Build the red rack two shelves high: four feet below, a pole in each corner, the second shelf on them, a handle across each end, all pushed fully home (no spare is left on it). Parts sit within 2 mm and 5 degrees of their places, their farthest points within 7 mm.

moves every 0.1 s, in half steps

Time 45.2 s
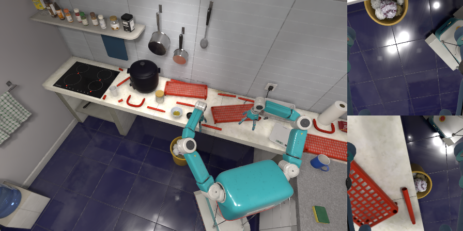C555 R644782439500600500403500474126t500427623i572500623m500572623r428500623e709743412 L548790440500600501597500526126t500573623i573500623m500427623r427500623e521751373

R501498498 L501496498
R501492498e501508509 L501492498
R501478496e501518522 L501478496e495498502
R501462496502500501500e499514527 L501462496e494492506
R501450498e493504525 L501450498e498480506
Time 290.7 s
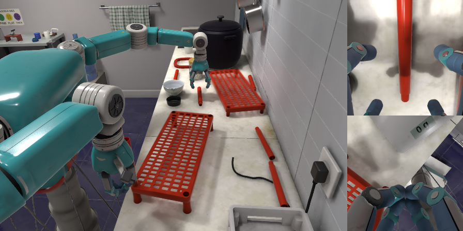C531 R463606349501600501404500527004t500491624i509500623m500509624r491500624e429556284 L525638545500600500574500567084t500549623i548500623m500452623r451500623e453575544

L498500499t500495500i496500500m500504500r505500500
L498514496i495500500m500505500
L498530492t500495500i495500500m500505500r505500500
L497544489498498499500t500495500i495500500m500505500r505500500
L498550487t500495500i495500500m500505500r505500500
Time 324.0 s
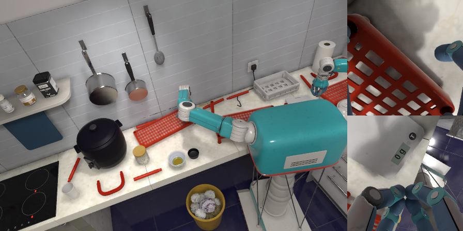C545 R675776535499600500482500402004t500491624i509500623m500509624r491500624e743726507 L473813569500600501588499547126t500549620i578500621m500403607r422500621e476743498

hold
L499500498t500499499
L499504498t500499499
L500508500498498501500
L500512500e505498507
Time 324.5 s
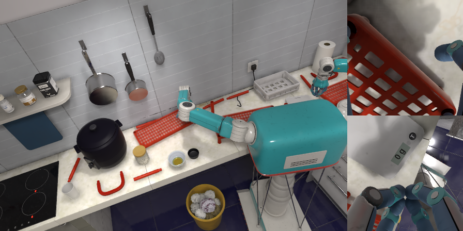C545 R675776535499600500482500402004t500491624i509500623m500509624r491500624e743726507 L473815570500600501588500547126t500549620i578500621m500403607r422500621e476744498

L500514497501500502500e502498503
L500512497e499506498
L499510498t500501501
L500506500
Lt500499500r499500498
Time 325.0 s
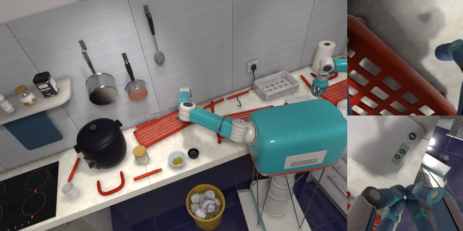C545 R675776535499600500482500402004t500491624i509500623m500509624r491500624e743726507 L473818570499600501588500547126t500549621i578500621m500403607r421500621e476744499

L500500497i500500499m500499499r497500497
hold
Lm500498498r499500499
L499498498t500501500r502500501
Li494500503m500497498r507500505
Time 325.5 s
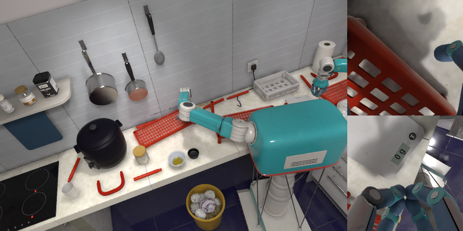C545 R675776535499600500482500402004t500491624i509500623m500509624r491500624e743726507 L473818569499600501588500547126t500549621i578500620m500402606r421500619e476744499

Li491500502r511500504
Lt500499500r508500503
Lt500499499i491500502m500501500r505500501
Li486500504m500502502
Li482500505r504500502
Li482500505m500501501
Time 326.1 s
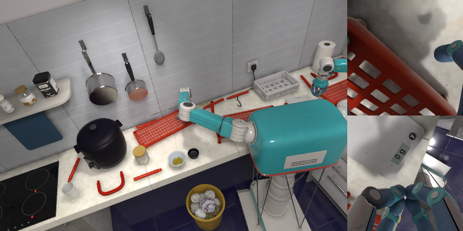C545 R675776535499600500482500402004t500491624i509500623m500509624r491500624e743726507 L473819570499600501588500547126t500548620i572500621m500401605r422500619e476745499

Lt500501501i482500505m500502502
Li482500504m500503503
hold
hold
L500492497
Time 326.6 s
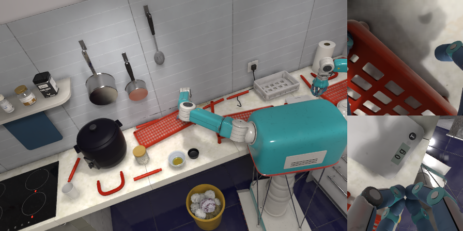C545 R675776535499600500482500402004t500491624i509500623m500509624r491500624e743726507 L473818570499600501588500547126t500549621i569500622m500401606r418500618e476744499

L499488498500500497500
L499480498503500493500
L500474497503500493500
L502472496503502493500
L509474499503502493500
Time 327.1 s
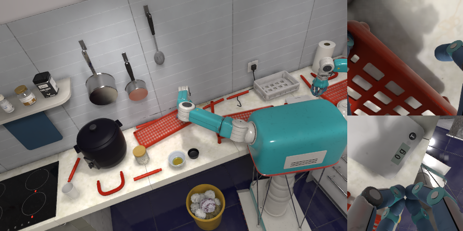C545 R675776535499600500482500402004t500491624i509500623m500509624r491500624e743726507 L473814569503600503588496547126t500549621i568500623m500402606r418500618e475742497

L522478499503502493500
L533484501501504494500
L542490504500506497500
L549494507500508497500
L552496504500508497500
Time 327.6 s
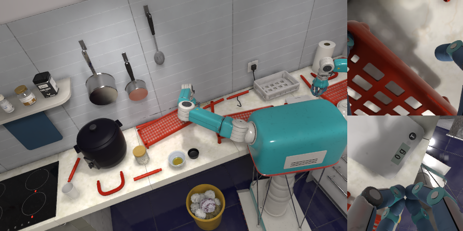C545 R675776535499600500482500402004t500491624i509500623m500509624r491500624e743726507 L481810570506600504590493543126t500549621i568500623m500402606r418500618e475741497

L552498504500506500500
L553498506500506500500i494500501
L552498507500506497500i492500501
L553496509500506497500i491500501
L553496509499506498500t500501500i488500502
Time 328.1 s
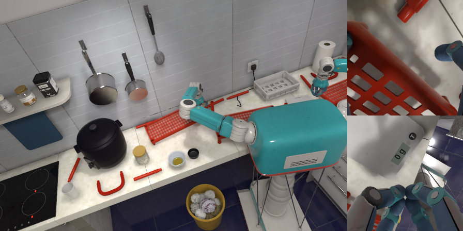C545 R675776535499600500482500402004t500491624i509500623m500509624r491500624e743726507 L497811572506600504592493538126t500549621i569500622m500401606r419500618e478741501

L551496510500504500500t500501501i485500503
L551498510502504499500t500502501i482500504e518494522
L551496510500504497500e518496522
L553496512500504497500
L553496512500504500500
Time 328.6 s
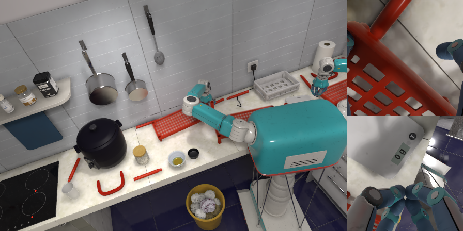C545 R675776535499600500482500402004t500491624i509500623m500509624r491500624e743726507 L511810575507600504594493534126t500551622i567500622m500401606r417500618e483741507

L553496512500504500500
L553496512500504497500
L551496513i496500501m500502501
L551496513500502500500i494500501
L553496512500504500500i492500501m500503502
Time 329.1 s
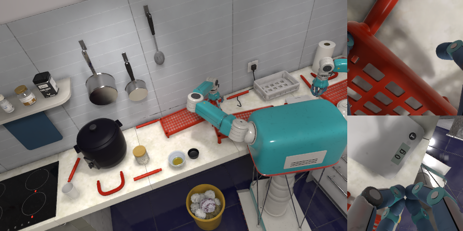C545 R675776535499600500482500402004t500491624i509500623m500509624r491500624e743726507 L524810579507600503595492532126t500551622i568500622m500402606r417500618e490742514

L553496512i487500502m500504502
L551496510500504497500t500498500i484500503m500502502
L551496510t500498499i482500503m500500501
L553496512502504499500
L553498509i496500502m500500499
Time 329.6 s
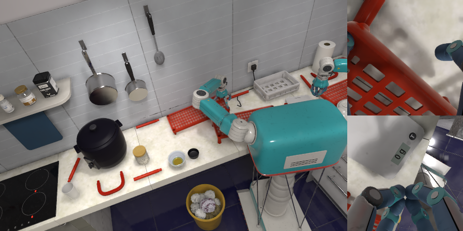C545 R675776535499600500482500402004t500491624i509500623m500509624r491500624e743726507 L540810582507600503596493529126t500549621i567500622m500402607r417500617e498743520

L552498507499504498500t500501500i495500502
L552496507499504498500i492500503m500498498
L553496506502504499500i487500503m500496496
L553496506502504499500t500502501i484500503
L552496504500504500500t500501501i483500504m500499499
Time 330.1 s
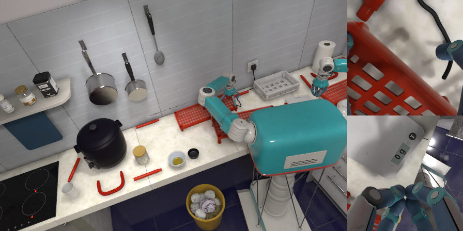C545 R675776535499600500482500402004t500491624i509500623m500509624r491500624e743726507 L555810584507600503596492525126t500551621i568500623m500400605r418500618e508744526

L554496503500504500500
L553496502500504500500
L553496502500504500500
L553496502500504500500
L554496500
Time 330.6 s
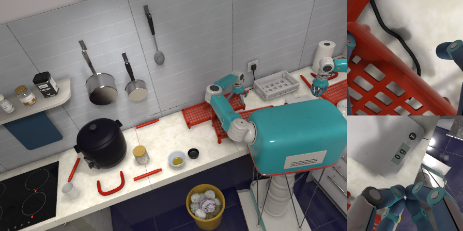C545 R675776535499600500482500402004t500491624i509500623m500509624r491500624e743726507 L570810585507600503597493522126t500551622i566500623m500400605r417500617e519745530

L554496500500504500500
L554496500
L553496499500504500500
L553496499500504500500
L552496497500504500500
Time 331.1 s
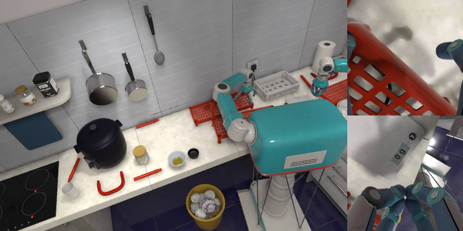C545 R675776535499600500482500402004t500491624i509500623m500509624r491500624e743726507 L585810585507600502598493519126t500551622i566500623m500400605r417500617e531746532

L546500496501504502500
L540504498
L530512498501502504500
L520518498499502506500
L512520499497500507500
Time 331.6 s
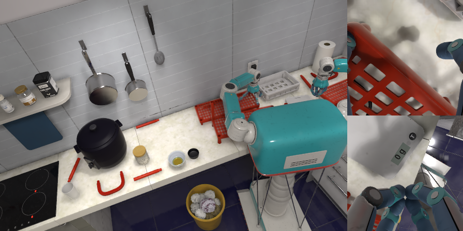C545 R675776535499600500482500402004t500491624i509500623m500509624r491500624e743726507 L594812585504600502599495517126t500551622i566500623m500400605r417500617e542748533

L506520498497500507500
L503516498499500506500
L502510499
L500504500501500502500
hold
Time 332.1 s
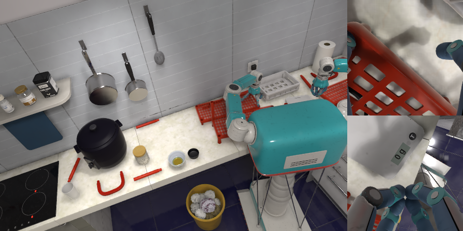C545 R675776535499600500482500402004t500491624i509500623m500509624r491500624e743726507 L596818585500600501599500517126t500551622i566500623m500400605r417500617e547750533

hold
hold
Lt500498499i503500500r497500498
Lr495500497
Lr494500496
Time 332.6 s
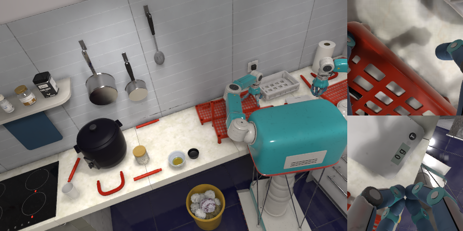C545 R675776535499600500482500402004t500491624i509500623m500509624r491500624e743726507 L596818585499600501599500517126t500550621i569500623m500400605r415500616e546750533

Li501500500r497500497
Lr501500500
Lt500501500i499500500r502500501
Li499500500r502500502
Lt500499499
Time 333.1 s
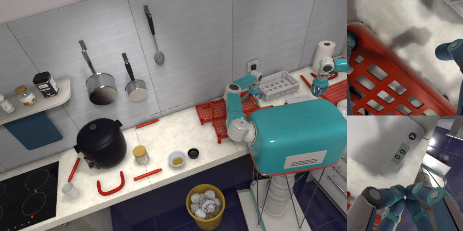C545 R675776535499600500482500402004t500491624i509500623m500509624r491500624e743726507 L595818585499600501599500517126t500550621i569500623m500400605r413500615e546750533

Lt500498499i501500500
hold
hold
L500486497
L500474497
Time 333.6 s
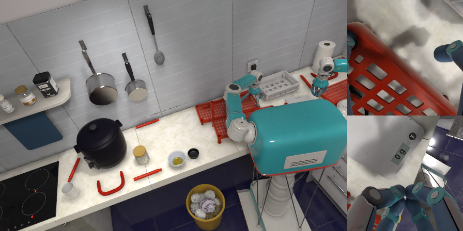C545 R675776535499600500482500402004t500491624i509500623m500509624r491500624e743726507 L596817585499600501599500517126t500548620i570500623m500400605r414500616e546750533

L499470498t500501501
L499470498
L500472500
L502474499t500499499
L500482497
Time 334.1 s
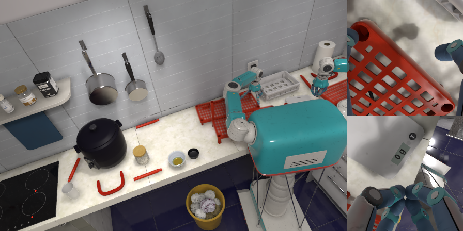C545 R675776535499600500482500402004t500491624i509500623m500509624r491500624e743726507 L596810585499600501599500517126t500549621i570500623m500400605r414500616e545746533

hold
L499496498
hold
L502492499t500501501
L502470499
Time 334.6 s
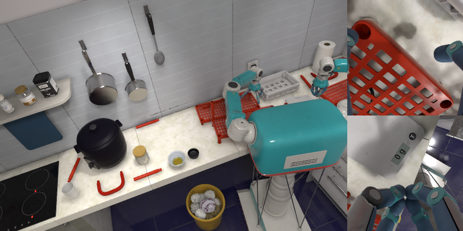C545 R675776535499600500482500402004t500491624i509500623m500509624r491500624e743726507 L595809585499600501599500517126t500548620i570500623m500400605r414500616e545745533

L500446497t500502501
L499436498
L499440498t500499499
L499462498
hold
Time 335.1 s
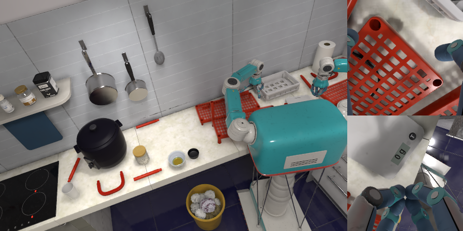C545 R675776535499600500482500402004t500491624i509500623m500509624r491500624e743726507 L595795585499600501599500517126t500548620i570500623m500400605r414500616e544738533

L502496499
hold
Lt500501501 B500500501
L499498498 B501500510
Lt500501501 B502500526
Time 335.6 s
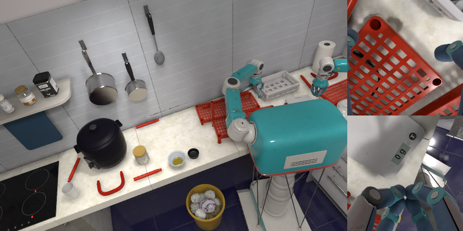C545 R675776535499600500482500402004t500491624i509500623m500509624r491500624e742726508 L595795585499600501599500517126t500549620i570500623m500400605r414500616e544738532

L497498500 B502501545
R497498500 L496498498t500499499 B503502556
B504504560
B504505559
R500498500 L500498500 B503507550
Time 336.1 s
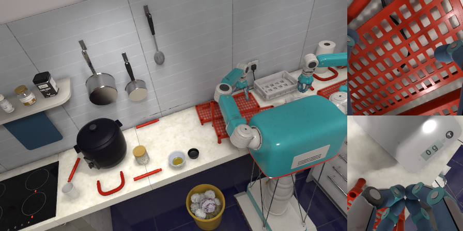C545 R657776549499600500504500400004t500491624i509500623m500509624r491500624e729726536 L568795581499600501593500537126t500548620i570500623m500400605r414500616e530738519

B503510534
Lt500501501 B502512518
L503496500
R504496495 Lt500501501
R504496495
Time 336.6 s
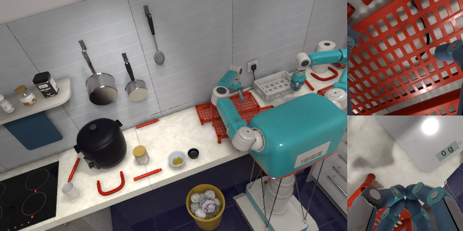C545 R651776553499600500510500401004t500491624i509500623m500509624r491500624e724726545 L560795579499600501590500543126t500549621i570500623m500400605r414500616e526738514

Lt500499499
hold
L502498499
hold
hold
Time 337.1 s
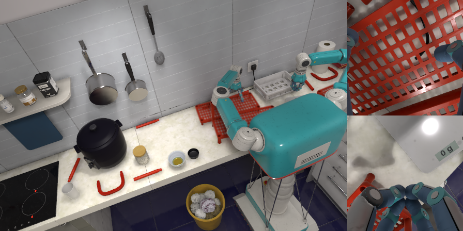C545 R651776553499600500510500401004t500491624i509500623m500509624r491500624e724726545 L560795579499600501590500543126t500548620i570500623m500400605r414500616e526738514

Lt500500501
Lt500501501
R503498500500504500500t500492500i507500500m500507500r493500500 L496492498500498500500t500510503i492500500m500535518r522500507 B500500500
R507500507500508500500t500484500i516500500m500515500r484500500 L486484498499496498500t500506502i489500499m500539518r525500507
R514504512500516500500t500478500i523500500m500523500r477500500 L470470497499490496500t500505501i489500499r523500505
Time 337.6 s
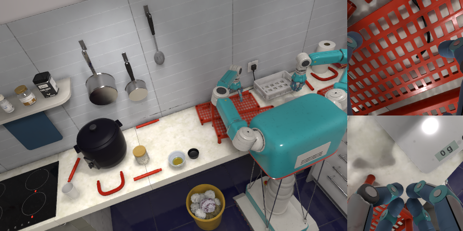C545 R652776554499600500507500400015t500485624i514500623m500514624r486500623e724726544 L559794579500600501589500545118t500555623i563500624m500424620r430500621e525737514

R520506520500524500500t500474500i528500500m500528500r472500500 L453456497497484492500t500502500i490500499m500519503r516500501
R524508530500530500500t500474500i528500500m500528500r472500500 L435448495495476489500i489500500m500514501r514500501
R528510532500534500500t500482499m500520499 L420444491496470488500t500506501i494500500m500513500r507500500
R528510532500536500500t500490499m500512499r488500499 L410448488496468488500t500512500i495500500m500505500r506500500
R529510533502538499500 L407452483493468487500m500505500r504500500
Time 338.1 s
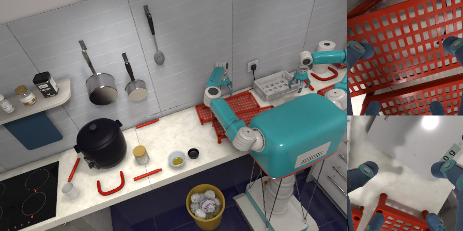C545 R658779562499600500479499402080t500453623i546500623m500546623r454500624e728727541 L540781577510600498576494564100t500562624i551500623m500448623r448500623e513732509

R530512535502538499500 L404458480493466487500t500497500i492500500m500507500r508500500
R529512533500536500500 L404462475495466489500t500479501i476500497m500524497r524500497
R529510533500536500500 L403464468494466492500t500487500i500500501m500501500r501500500
R530510532500536500500 L404468465494466492500t500493499i506500500
R530510532500536500500 L406474461494466492500t500498499i512500501
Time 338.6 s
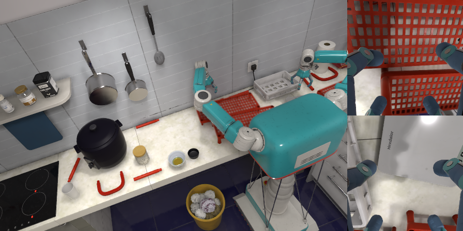C545 R666783572499600500446499416084t500451623i548500623m500549623r451500623e731728538 L514771571520598498551491586082t500552623i543500623m500457623r457500623e499729500

R529510533502538499500 L405476457494466492500t500498500i500500499m500501500r499500500
R527510535502538499500 L406478451494466495500t500497500i502500500m500498500r497500500
R529510533500536500500 L408482448494466495500i502500500
R530510532500536500500 L412486445495468496500t500499500
R529512533500536500500 L412488442495468496500
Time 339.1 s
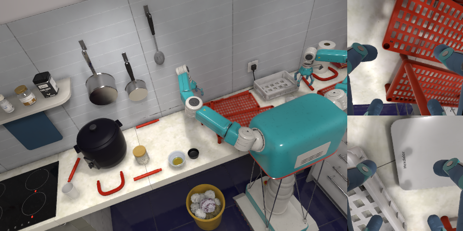C545 R674786582499600500420499440084t500451623i548500623m500549623r451500623e732730537 L488767558527596500520494598083t500549623i548500623m500452623r452500623e486728487

R529512533500536500500 L414490438493470497500
R529510533502536499500 L416494434493470497500
R529510533502536499500 L417496432494468499500
R529510533500536500500 L420498429496470501500
R529510533500536500500 L423502427496470501500
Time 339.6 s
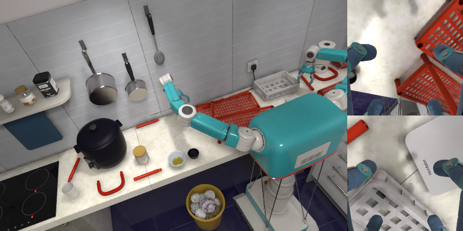C545 R682790592499600500404499471084t500451623i548500623m500549623r451500623e732732538 L464766540528596503490499600084t500549623i548500623m500452623r451500623e476728472

R529512533500536500500e493500507 L428504426494470502500
R529512533502538499500 L428506424494470502500
R527510535502538499500 L430510420494472502500
R529510533500536500500 L432512418494472502500
R529510533500536500500 L435514419495472503500
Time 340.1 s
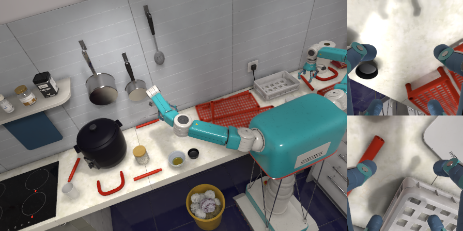C545 R690794602499600500400499507084t500451623i548500623m500549623r451500623e730733541 L444769520525597506463504593084t500549623i548500623m500452623r451500623e470729457

R529512533500536500500 L438516417493472505500
R529512533502536499500 L439520415493474505500
R529512533502536499500 L442522416495474506500e496496446
R529510533500536500500 L446524414495474506500
R529512533500536500500 L448526414495474506500
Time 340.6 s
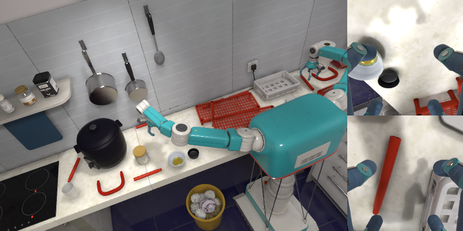C545 R698798611499600500409499540084t500451623i548500623m500549623r451500623e727736545 L427775497519598506440506580084t500549623i548500623m500452623r451500623e468729442

R528516532502534499500 L450530413494474509500
R524520527502530499500 L453532413494474509500
R520524520500524500500 L454536412494474509500
R513526515500516500500 L457542413494476509500
R506524508500508500500 L461546415494476512500
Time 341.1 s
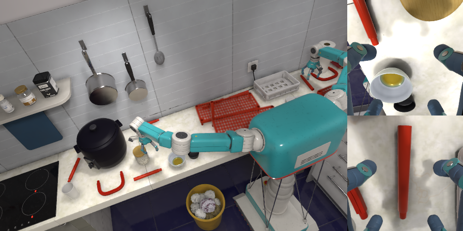C545 R704803618499600500421499561084t500451623i548500623m500549623r451500623e723741549 L414784475511599505423505564084t500549623i548500623m500452623r451500623e468730430

R504516502502504499500 L465550420494476512500
L469556426495478511500
L474560440494482509500
L483558458497488507500
L490548473498494504500
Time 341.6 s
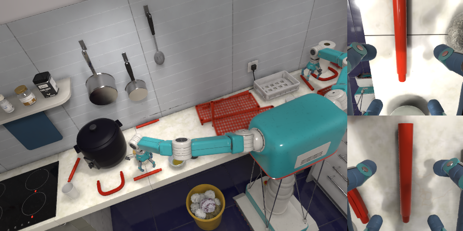C545 R704807619500600501423500564084t500451623i548500623m500549623r451500623e723742549 L405802456500600501412500547084t500549623i548500623m500452623r451500623e469733424

L497532485
L499516496
L499506498
hold
hold
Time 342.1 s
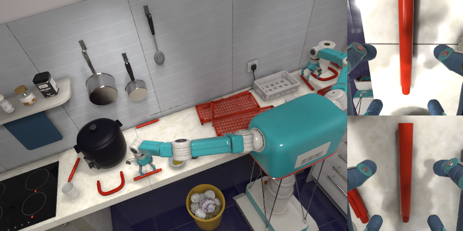C545 R704806619500600501423499564084t500451623i548500623m500549623r451500623e723742549 L404807454500600500411500546084t500549623i548500623m500452623r451500623e468734424

hold
R500516503t500505500i495500500m500495500r505500500 L506514501t500495500i495500500m500505500r505500500
R499536508 L510534503
R498550511498500501500t500505500i495500500m500495500r505500500 L511548505t500495500i495500500m500505500r505500500
R498554511t500505500i495500500m500495500r505500500 L511552505t500495500i495500500m500505500r505500500
